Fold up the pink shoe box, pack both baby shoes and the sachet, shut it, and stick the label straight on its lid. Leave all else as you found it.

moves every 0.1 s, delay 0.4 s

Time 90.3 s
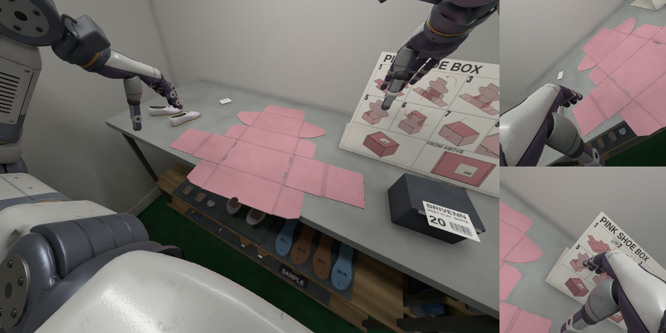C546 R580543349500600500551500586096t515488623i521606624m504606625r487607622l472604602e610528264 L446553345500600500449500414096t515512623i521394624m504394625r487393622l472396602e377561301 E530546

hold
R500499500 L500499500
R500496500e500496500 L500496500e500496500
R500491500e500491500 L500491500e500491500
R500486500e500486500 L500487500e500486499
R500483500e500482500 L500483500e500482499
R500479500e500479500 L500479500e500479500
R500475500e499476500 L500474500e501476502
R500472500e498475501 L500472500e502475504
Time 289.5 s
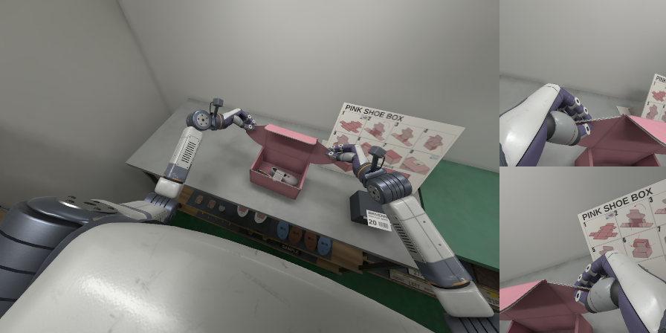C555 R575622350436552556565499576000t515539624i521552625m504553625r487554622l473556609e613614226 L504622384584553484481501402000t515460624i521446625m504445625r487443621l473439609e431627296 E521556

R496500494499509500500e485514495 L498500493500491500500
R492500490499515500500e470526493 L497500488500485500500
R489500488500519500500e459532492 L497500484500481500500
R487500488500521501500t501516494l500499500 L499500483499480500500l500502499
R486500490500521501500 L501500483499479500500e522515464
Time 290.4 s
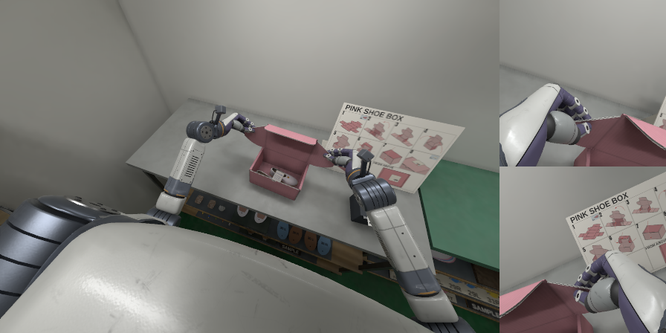C555 R572622346453553571583499556000t515539624i521552625m504553625r487554622l472556609e595627224 L503622379585553507508501400000t515459624i521446625m504445625r488443621l473441609e436634281 E521556

R474500500500520501500e463506521 L516500480500480500500e536504468
R472501503500520501500t501514495i500491496l500499500e467503527 L520500480500480500500e540502469
R471502505501518500500e473500529 L522502480500482500500t502485494i499510496l500499500e536499471
R470504505501515499500e480498527 L522504481501485499500e528498475
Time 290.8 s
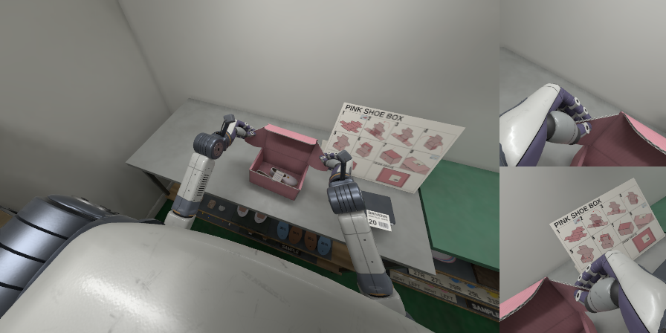C555 R566622344474554580595500531000t515540624i521553625m504553625r488553621l472555609e576634227 L504621374579553530535500406000t515459624i521446625m504445625r488444621l473442609e445637268 E521556

R473507500502510499500t499515494i499492497m500499499l500499500e488498515 L516507481502490498500m501503499r499499500e509498478
R478512492503504498500e496501497 L507512480503496498500e486500480
R484517486504499498500 L499517480504501498500e466501484
R488522483504495498500t498514495l500499500 L494521481504504498500e455500487
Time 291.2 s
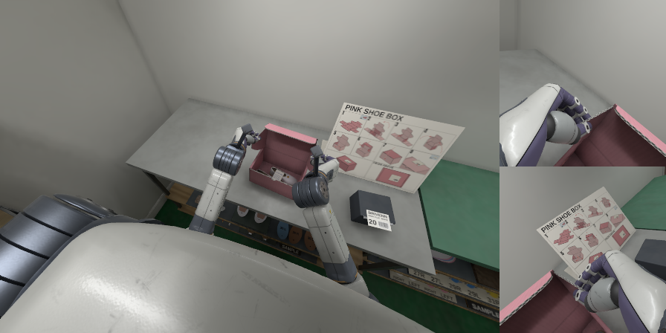C555 R559622344493553585600500508000t516539624i521554625m504552624r488551621l472554609e567635234 L509621368570553547556500417000t516459624i521445626m504447625r488445620l473442609e456637259 E521556

R491524484504493498500 L492524484504506498500e450498492
R495526485504491497500 L491525488504508498500t499484494e447495497
R498526487503490497500e519500471 L491525492504509498500e447493503
R500526489502490497500e518498472 L492525494503510499500e453492505
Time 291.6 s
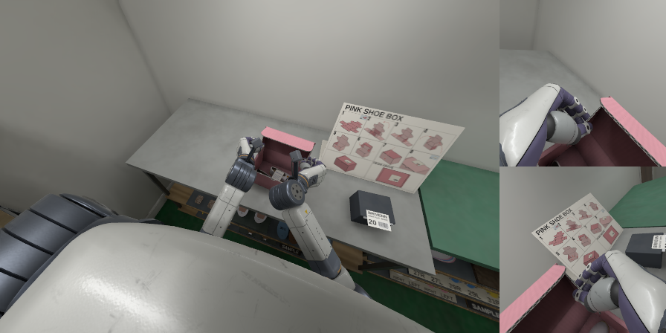C555 R552625341504549587600498497001t517540624i521557626m504554625r488551621l472553609e564635235 L511624361566549557564503423000t517460624i520443626m504446625r487444620l473441609e453637251 E521556

R500521493501491498500e514498479 L494520496502509500500e466493504
R500513497t499514495i499487495l500499500 L498513498e483496502
L501506500e493499503
Le497499503
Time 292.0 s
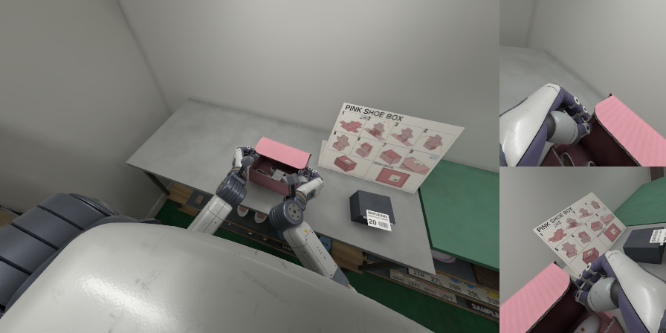C555 R551632335499543590600494505001t515540624i521557626m504554625r488551621l472553609e570636225 L507632356572543555558506419000t516460625i520443626m505446625r487444620l473441609e435635249 E521556

hold
Rt499512496i499490497m500499500l500499500
R500504500t500504499i500497499l500499500
R499504499t500499500i500501500m500501500r500501500l500501500
